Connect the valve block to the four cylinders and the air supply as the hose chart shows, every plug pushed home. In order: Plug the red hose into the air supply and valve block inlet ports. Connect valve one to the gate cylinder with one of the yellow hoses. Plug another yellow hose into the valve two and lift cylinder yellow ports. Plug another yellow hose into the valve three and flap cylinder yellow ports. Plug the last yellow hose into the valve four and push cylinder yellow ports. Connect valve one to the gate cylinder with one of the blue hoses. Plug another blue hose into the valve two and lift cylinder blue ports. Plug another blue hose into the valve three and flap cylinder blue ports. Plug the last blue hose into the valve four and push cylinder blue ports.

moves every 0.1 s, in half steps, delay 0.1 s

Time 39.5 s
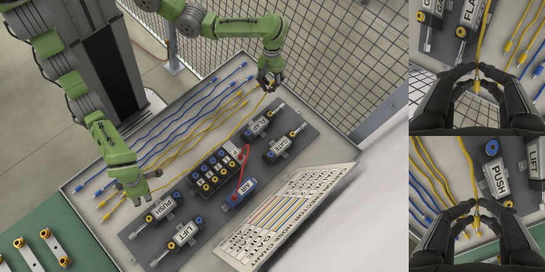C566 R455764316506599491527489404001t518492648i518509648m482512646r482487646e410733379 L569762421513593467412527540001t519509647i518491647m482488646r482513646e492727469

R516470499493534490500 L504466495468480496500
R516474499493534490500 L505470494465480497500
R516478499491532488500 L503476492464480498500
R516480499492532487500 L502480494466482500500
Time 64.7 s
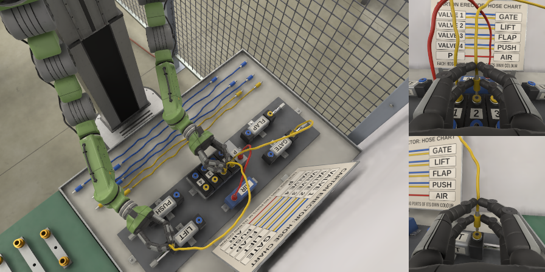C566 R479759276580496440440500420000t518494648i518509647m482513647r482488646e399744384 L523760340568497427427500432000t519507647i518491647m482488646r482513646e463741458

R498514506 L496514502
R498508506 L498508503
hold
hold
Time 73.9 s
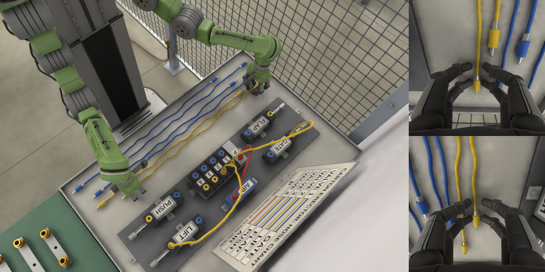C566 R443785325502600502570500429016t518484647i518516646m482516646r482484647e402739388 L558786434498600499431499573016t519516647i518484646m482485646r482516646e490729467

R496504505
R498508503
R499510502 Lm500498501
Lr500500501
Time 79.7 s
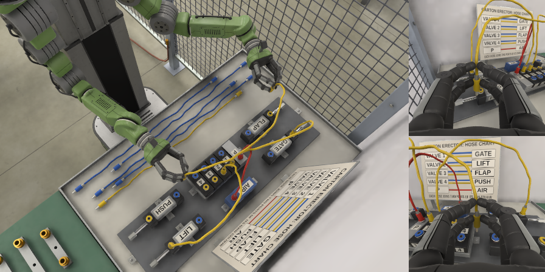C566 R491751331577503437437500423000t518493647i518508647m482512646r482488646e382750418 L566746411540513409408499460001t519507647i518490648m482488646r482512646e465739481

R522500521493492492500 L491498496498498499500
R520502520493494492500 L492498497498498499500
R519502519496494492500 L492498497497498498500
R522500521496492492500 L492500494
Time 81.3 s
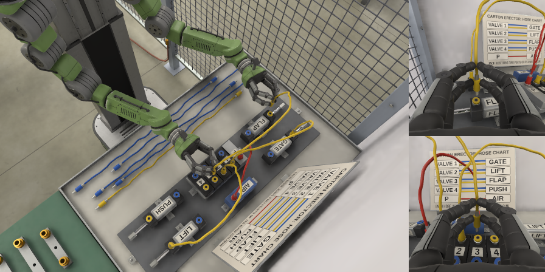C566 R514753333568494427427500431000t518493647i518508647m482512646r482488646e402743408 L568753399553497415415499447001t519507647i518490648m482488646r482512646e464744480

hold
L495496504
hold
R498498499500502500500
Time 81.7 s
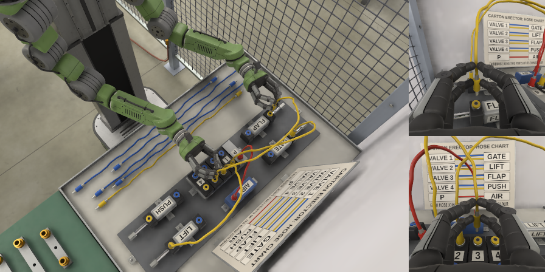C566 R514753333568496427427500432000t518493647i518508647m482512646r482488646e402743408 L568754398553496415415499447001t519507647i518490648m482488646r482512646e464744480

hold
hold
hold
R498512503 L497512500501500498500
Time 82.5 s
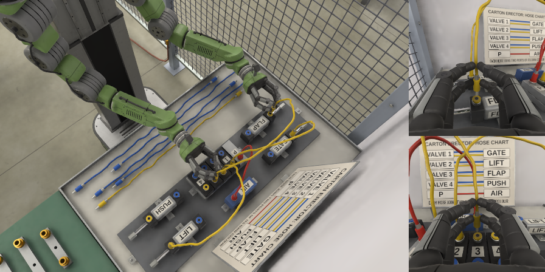C566 R515758332567496426426500433000t518493647i518508647m482512646r482488646e403744408 L569759398554497416416501446001t519506647i518490648m482488646r482512646e465745479

R496516505 L493516502
R496508505
hold
hold
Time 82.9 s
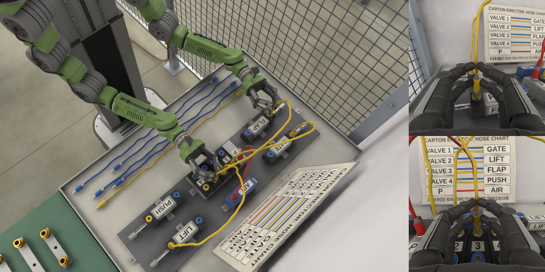C566 R514761333567496426426500433000t518493647i518508647m482512647r482488646e403745408 L568761398554497416416500446001t519506647i518490648m482488646r482512646e465745479

R500502500 L498502499
hold
hold
R499510502t500518491i500476487m500478489r500521490 L497510500t500483491i500524487m500522490r500478490
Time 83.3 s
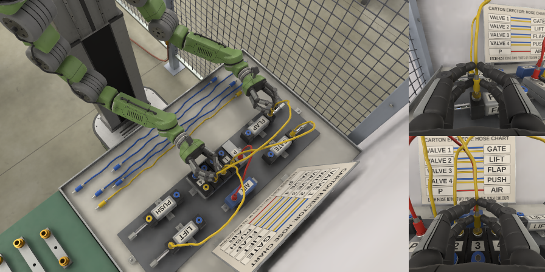C566 R515761333567496426426500433000t518493647i518508647m482512647r482488646e403745408 L568761398554497416416500446001t519506647i518490648m482488646r482512646e465745479

R499518502502500501500t500526485i500465477m500466480r500533481 L497518500502500501500t500475485i500536477m500533481r500467481
R499526502505500504500t500532480i500458469m500459473r500539474 L497526500503500502500t500470480i500542469m500540473r500460473
R497532500t500532479m500459472 L498528499505500504500t500470480i500543469
R497532500505498504500 L497534500506500505500r500460473
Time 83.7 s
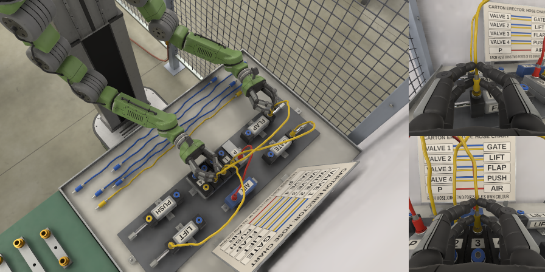C566 R515763333567497426426500433000t518493647i518507647m482512646r482489646e404745408 L569763398554497416416501446000t519506647i518490647m482489646r482512646e466746479

R497538500505498506500 L497538500
R500540500505500506500 L497540500505500506500
R501536498 L498536499
R500536500
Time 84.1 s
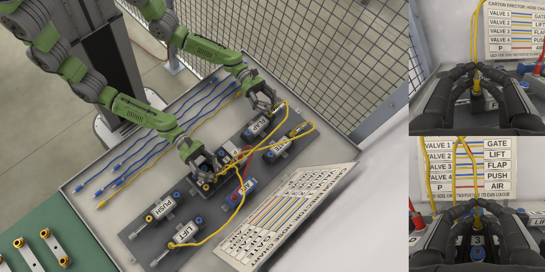C566 R514764333567497426426500433000t518493647i518507647m482512646r482489646e405745407 L568764398554498416416501446000t519506647i518491647m482489646r482512646e467746479

hold
hold
R500514500504500505500 L498514499502500504500
R500494500500500503500 L498496499500500503500
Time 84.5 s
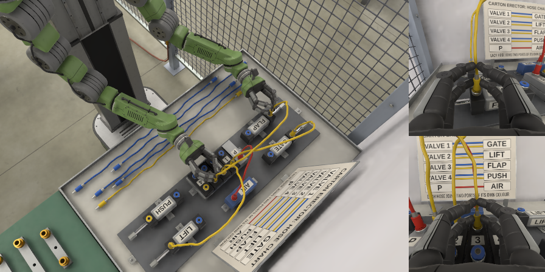C566 R514764333567498426426500433000t518493647i518507647m482512646r482489646e405745407 L568764398554498416416501446000t519506647i518491647m482488646r482511646e466746479

R501492498 L501492498m500540473
R500492500
Ri500459469
L497494500498500499500
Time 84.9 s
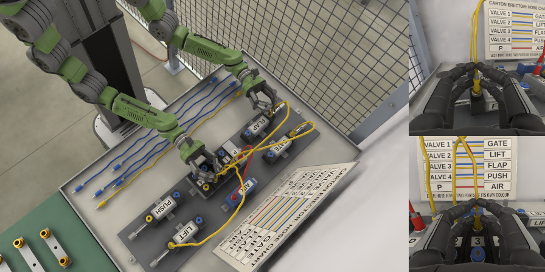C566 R515764333567498426426499433000t518493647i518507647m482512646r482489646e404745408 L568764398554499416416500446000t519506647i518491647m482489646r482512646e465746479

hold
Rr500539474
Rt500531480m500460473r500538474 Li500542470r500461474
R497496500t500522486i500469479m500469481r500529482 L497496500t500479487i500532479m500530482r500470482
R497498500t500504495i500491493m500489494r500510495 L497498500t500497496i500510493m500511495r500489495
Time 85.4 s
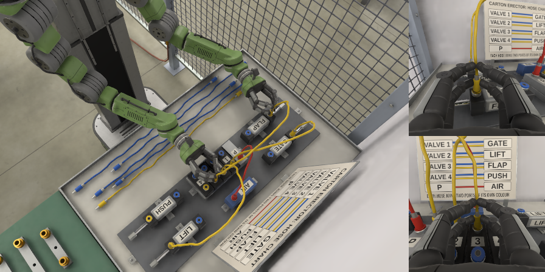C566 R515764333567498426426499433000t518493647i518507647m482512646r482489646e403745408 L568764398554499416416500446000t519506647i518490647m482489646r482512646e465746479

R496498502t500491499i500509499m500504500r500495500 L498500503t500510500i500494499m500495500r500504500
R491498508500498497500t500489500i500511500m500506500r500493501 L493498510t500512500i500491499m500493500r500507500
R476490522495488494500t500489501i500512501m500506501r500493501 L480490527500506500500t499512501i500490500m500493500r500507500
R461488536489478492500t500495501i500507501 L470484545501512498500t500505501i500494501m500496501
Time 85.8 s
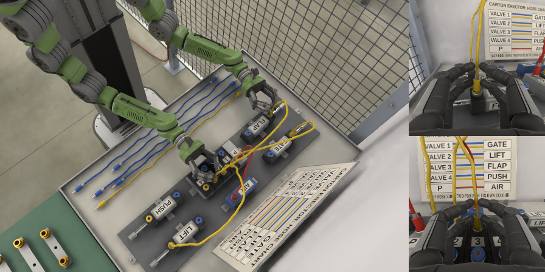C566 R514763334569497427427500431015t518484646i518515646m482516646r482484646e400746409 L568763399553498415415500447015t519516646i518485646m482484646r482516646e463746480

R457486538481474496500t500499500i500502500m500501500r500499500 L472484544502518497500t500501500i500499500r500501500
R464490533474474501500t500501500 L479486532506522495500t500499500m500501500
R471494526473478510500i500499500 L489490519512522491500i500501500m500501500
R476498522473482520500 L496494509517522490500
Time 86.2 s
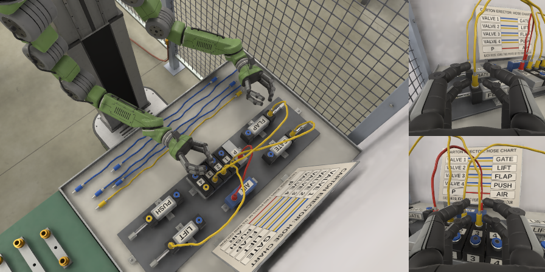C566 R506759341580486442441490420022t518481647i518519647m482518647r482481646e389750413 L562760407542500409409505458021t519519647i518482646m482481647r482519646e463745481

R475498521477490528500 L500492503522522491500
R473494520482498531500 L499490502525520493500
R473490520485500534500 L498490503526518495500
R474492518488500536500 L499490502526518495500
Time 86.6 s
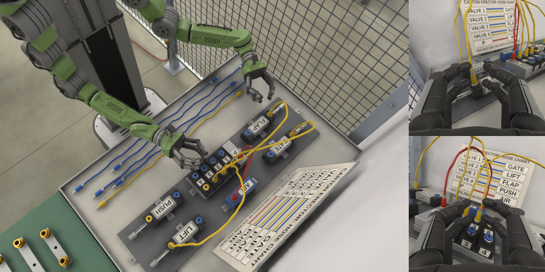C566 R502759346586496449451466420021t518482647i518518647m482518647r482482646e381750418 L562759408528513405405516474020t518518647i518482646m482482647r482519646e469743481

R476494512488502536500 L498494499528518493500
R477494508488504536500 L500494497528516493500
R477494501491508536500 L500494497528514493500
R475494494493508537500 L497494498526512492500
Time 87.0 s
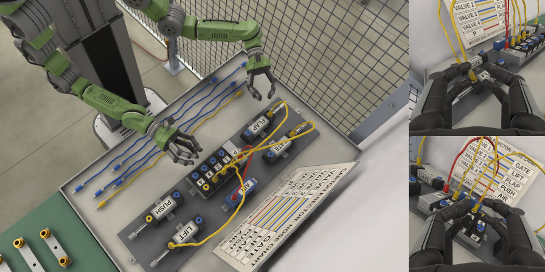C566 R496758348583515446461447425021t518482647i518518647m482518647r482482646e377749420 L562758408517531406404525490020t518518647i518482646m482482647r482519646e475740479

R474494488493508537500 L494494498526510492500
R473494483493510537500 L494494495526508492500
R469498478496510536500 L492498494526508492500
R466502472497508538500 L492502494525506493500
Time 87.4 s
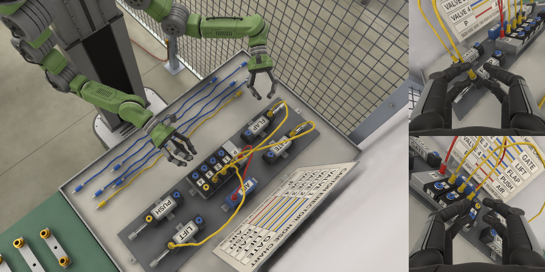C566 R491758345573533440473434430021t518482647i518518647m482518647r482482646e379748419 L561758407513547413405531502020t518518647i518482646m482482647r482519646e478738478

R464506468499504539500 L490504493526506495500
R462506467500502540500 L490506493528508493500
R459508465503500540500 L490508493528510493500
R458510462504498538500 L491510496528510493500
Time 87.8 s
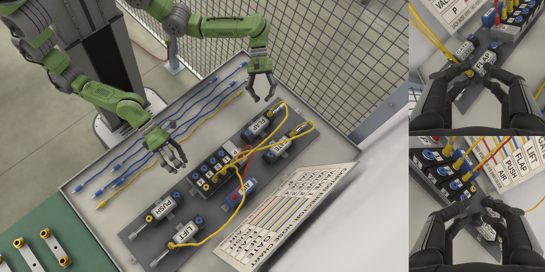C566 R483760338559552438491428431021t518482647i518518647m482518647r482482646e384746417 L559760406512563423407535514020t518518647i518482646m482482647r482519646e480736476

R457512461507496538500 L491512496529510494500
R456512462507494538500 L489512495529510494500
R456512462507492538500 L489512495529510494500
R456512462510490537500 L490512497528512496500
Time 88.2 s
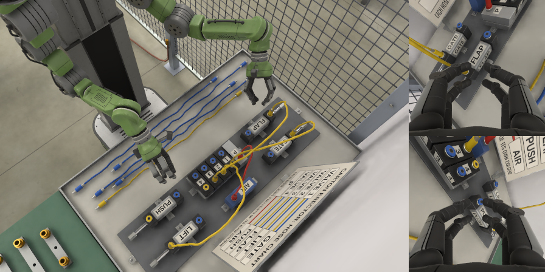C566 R473763330545569443514432428021t518482647i518518647m482518646r482482646e390744411 L558764405510577437410534528020t518518647i518482646m482482647r482519646e482733472

R447510464514490535500 L489510502528514496500
R440510466515490533500 L482510507530514497500
R428510470518490533500 L474510515531514498500
R417510474519490531500 L468510524531514498500
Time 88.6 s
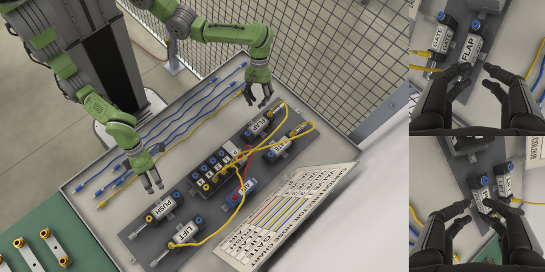C566 R461767322529584453536445424021t518482647i518518647m482518647r482482646e395741404 L555767406507589455415529544020t518518647i518482646m482482647r482519646e484731469

R411512479522490531500 L463510530531514498500
R410512484524488528500 L461512533530516500500
R412510485527486525500 L461512533530516502500
R418512487529486521500 L462512532530516502500
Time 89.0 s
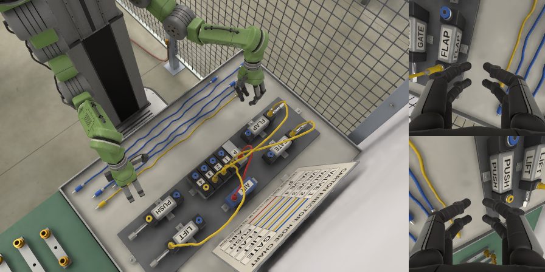C566 R442769318514594470552467421021t518482647i518518647m482518647r482482646e396737397 L547769413504597475421518559020t518518647i518482646m482482647r482519646e481729468

R428512490531484518500 L469512529528516503500
R437512491531482515500 L473514527524516505500
R440514493527486510500 L473516527518514506500
R444516496524494508500 L474518525512510504500
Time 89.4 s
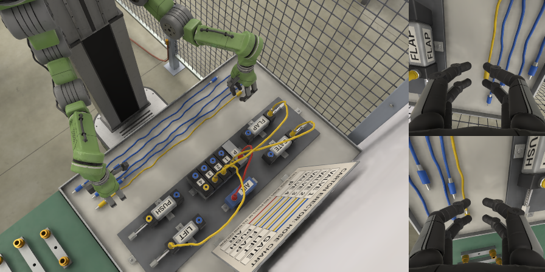C566 R427773316504600493565492424021t518482647i518518647m482518647r482482646e396732388 L540772420500600494428504570020t518518647i518482646m482482647r482519646e479728467

R464510498515498503500 L483510517506506502500
L492502507
L498500503
hold
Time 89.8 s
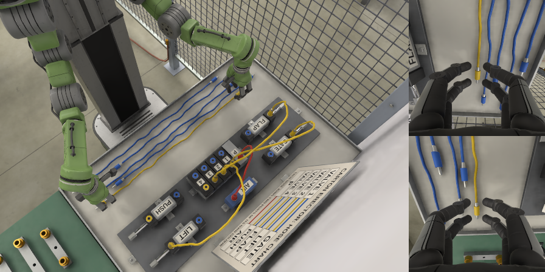C566 R421774316503600502566500425021t518482647i518518647m482518647r482482646e395730385 L537774423498600498431501572020t518518647i518482646m482482647r482519646e477729468

R500500503
hold
hold
R498500503
hold
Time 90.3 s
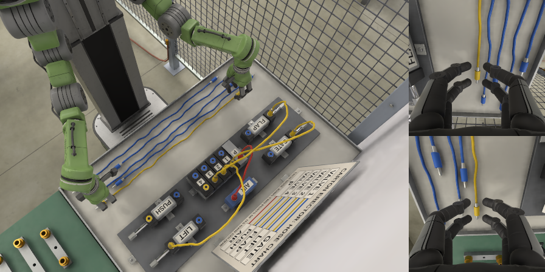C566 R421775316502600502566500425021t518482647i518518647m482518647r482482646e395731386 L537775423498600498431500572020t518518647i518482646m482482647r482519646e477729468

hold
hold
R499514502t500502499i500497499m500498499r500502499 L499518504t500499500i500501500m500502500
R499530502499498502500t500508497i500489496m500489496r500511496 L499534504500502500500t500494498i500508497m500509497r500493498
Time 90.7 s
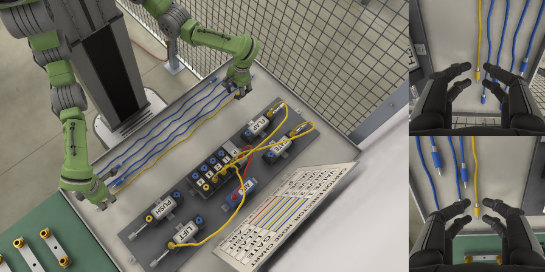C566 R421776316502600502566500425020t518482646i518518647m482518646r482482646e395731386 L537776423498600498431500572020t518518647i518482646m482482647r482519646e477730468

R500534503t500502499i500497499m500498499r500502499 L498538503t500498500i500502500m500502500r500499500
R500530503t500507498i500490497m500490497r500510497 L499532502t500496499i500505499m500506499r500495499
R499524502500500500500t500497502i500505502m500504502r500496502 L499526502t500502501i500497502m500497502r500501502
R499518502t500502500i500496500m500496500r500503500 L499518502500502500500i500498501m500497501r500501501
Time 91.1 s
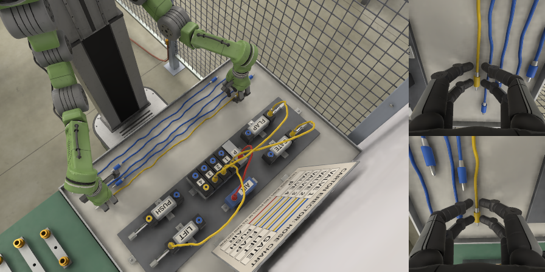C566 R421783316501600502567501426006t518488645i518510644m482510644r482490644e395734387 L537783423498600498432500573012t518514646i518487646m482487646r482515646e477733469

R499512502t500496502i500506503m500506503r500494503 L501510498
R498510503 L505504496501504498500
R499510502i500505501 L505500496
R499510502m500503500
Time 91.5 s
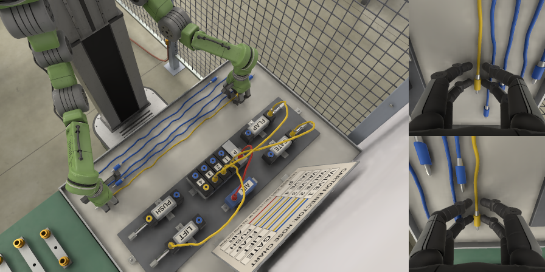C566 R421786316502600502567500426015t518484647i518515647m482515647r482484647e395735387 L538785422498600499433500575016t518516647i518484647m482484647r482516647e478733468

R499506502m500502500 L497500500
L495504504
L495508504
Rm500502501 L499508502
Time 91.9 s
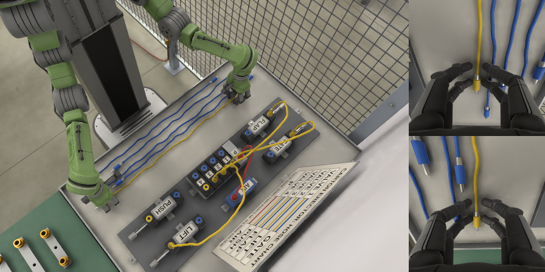C566 R421786316501600502567500426016t518484647i518516647m482515646r482485646e395735387 L538786423499600499433500574016t518516647i518484647m482484647r482516646e477733468

Rr500498501 L499508502
hold
hold
Rt500505500i500495500m500497501r500504501 Lt500495500i500505500m500505500r500496500
Rm500496501
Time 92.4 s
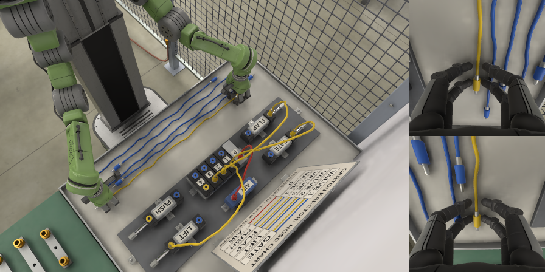C566 R421786316501600502567500426014t518485647i518515647m482515646r482485646e395735387 L538786422499600499433500574015t518515647i518485647m482484646r482516646e477733468

Rt500505500i500495500m500496500r500505500 Lt500495500i500505500
Rt500505500i500495500m500497500r500501500 Lt500495500i500505500m500499500r500501500
Rt500505500i500495500m500499500 Lt500495500i500505500m500499500
Rt500505500i500495500 Lt500495500i500505500
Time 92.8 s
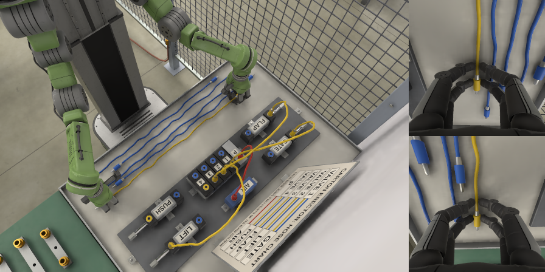C566 R421786316501600501567500426003t518491647i518510647m482514647r482486647e395735387 L538786422499600499433500575004t518510647i518490647m482486646r482515646e477733468

Rt500506500i500494500 Lt500494499i500506499
Rt500507499i500493499 Lt500493499i500507499
Rt500504498i500495498m500497499r500503499 Lt500497499i500505499
Rt500509495i500488494m500489496r500510496 Lt500493497i500509496m500506498r500494498
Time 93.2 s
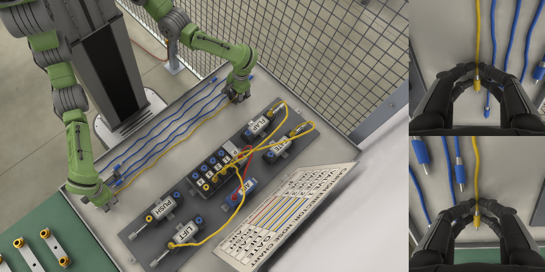C566 R420785316502600502567500426002t518492649i518510648m482514647r482486647e395735387 L538785423498600498433500575003t518509648i518490648m482486646r482516646e477733468

Rt500514493i500482491m500483493r500517493 Lt500488495i500516493m500513496r500488496
Rt500516493i500479490m500481492r500519492 Lt500485493i500520490m500517493r500483494
hold
Lr500485494
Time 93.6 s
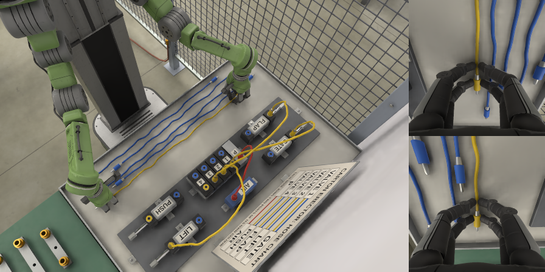C566 R421786316502600502567500426001t518492648i518510648m482513647r482488646e395735387 L538786423498600498433500575002t518509647i518491647m482488646r482513646e477733468

L497508500500500500500
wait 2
R504472501500506497500 L502474494498492499500
R508442496496512492500 L505442489495484496500
R510432490492518487500 L509432484492476491500
R507442490493524482500 L506444485490470490500
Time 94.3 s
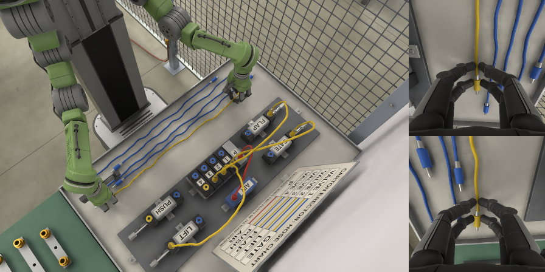C566 R422778315506600499562496422001t518493648i518510648m482512647r482488646e394732387 L539778420500600496428503569002t518509648i518491647m482488646r482513646e477730468

R507448490491526478500 L507454483487468491500
R510454490492526477500e490500507 L510460483484468491500
R512458487492524474500e490504507 L513462482480468490500
R513460485493524472500e488502509 L513464479480470490500
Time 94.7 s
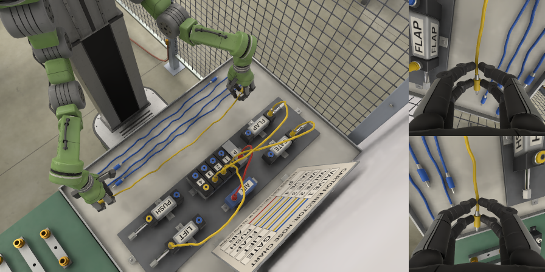C566 R425767312521597491545482412001t518493648i518510648m482512647r482488646e392731388 L541769416510599487414515549002t518509648i518491647m482488646r482513646e476729469

R512460487491522471500e488504509 L511468478480472490500e496498502
R512464487492522470500 L509470477477472491500
R513468489494520468500 L508472479474472491500
R513470489494520468500 L508474479474474491500
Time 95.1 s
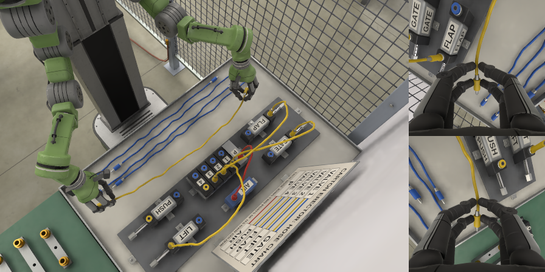C566 R428759308539590481524470408001t518493648i518510648m482513647r482488646e390732391 L544762411521594474407527526002t518509648i518491647m482488646r482513646e473730471

R513476489494518468500 L507480478474476491500
R513478489495516466500 L505482476472476492500
R510482490498516466500 L504484478470478493500
R510484490498516466500 L504486478470478493500
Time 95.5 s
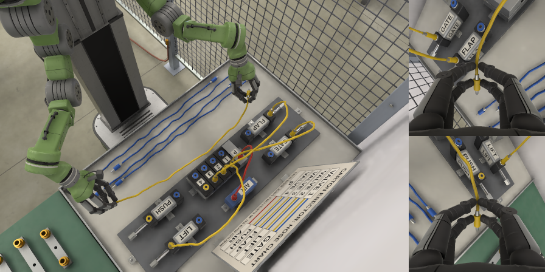C566 R432754306556578471503463407000t518493648i518509648m482513647r482488646e387735395 L546757405532586461407535502002t518509648i518491647m482488646r482513646e469732474

R512484491498516466500 L501486478469478495500
R512486491499514464500 L501488478468480496500
R511486488500512466500 L503488480468480496500
R511486488500512466500 L504488478468480496500
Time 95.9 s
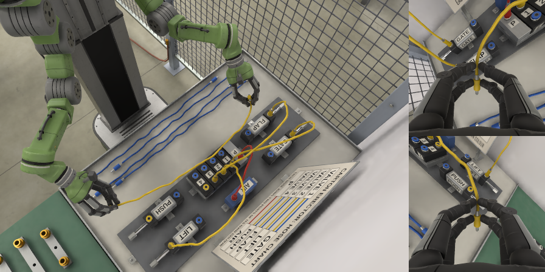C566 R435750303570561464484465408000t518493648i518509648m482513647r482488646e386737398 L547754399542575449409536479002t518509648i518491647m482488646r482513646e465735477

R512486487503512465500 L502490477467482498500
R511488488503512465500 L504490478466482500500
R511490488504510468500 L502492477466484500500
R510494490505510469500 L502494477466484500500
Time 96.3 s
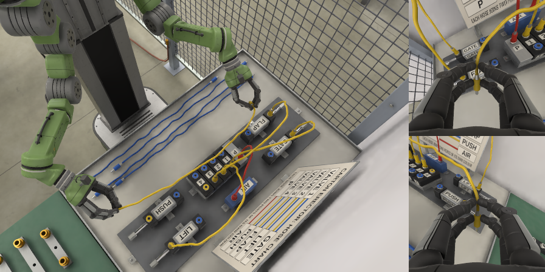C566 R438747299580543459468473409000t518493648i518509648m482513647r482488646e385740400 L549751394550561438414529459002t518509648i518491647m482488646r482513646e461738480

R512494491507508470500 L499496477464484501500
R510496493508508472500 L497498478465486504500
R509500494510508473500 L492500477465488504500
R507500498511506475500 L487502473463488503500
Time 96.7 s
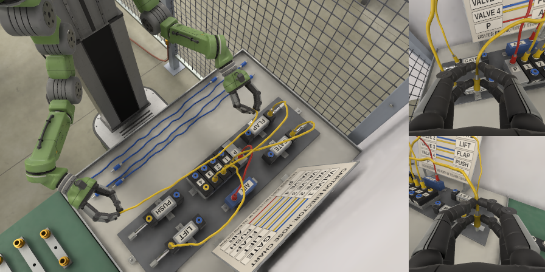C566 R440746297585528456458487410000t518493648i518509648m482513647r482488646e385741401 L549750388556545431419515444002t518509648i518491647m482488646r482513646e458741482

R508500503511504478500 L473502465463490500500
R508500506507504480500 L457502454466494495500
R509500512502502487500 L441502442471504489500
R511500513499502492500 L428502432473512485500
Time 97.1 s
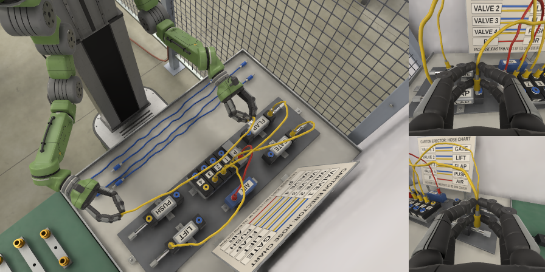C566 R442746297587518455454499411000t518493648i518509648m482513647r482488646e385742403 L542750379561526425422501437002t518509647i518491647m482488646r482513646e455743485

R512498514498502493500 L422502430476520485500
R514500515496502495500 L422500430478526486500
R515500516496502495500 L424502432481526489500
R514498515496504495500 L423502429483526490500
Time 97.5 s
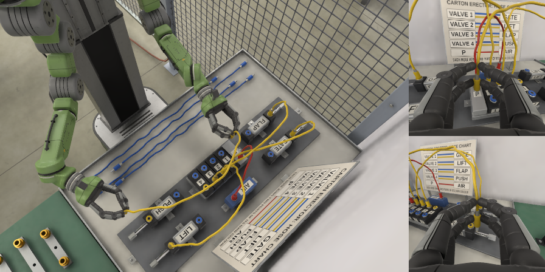C566 R445746300587513453453500412000t518493648i518509648m482513647r482488646e386743407 L526751363550507414414499449002t518509647i518491647m482488646r482513646e457746484

R512498514498504496500 L427500434483522490500
R511500515498504496500 L431500439483520493500
R514500515497506498500 L429502435485520494500
R514504515496508495500 L423502429485520494500
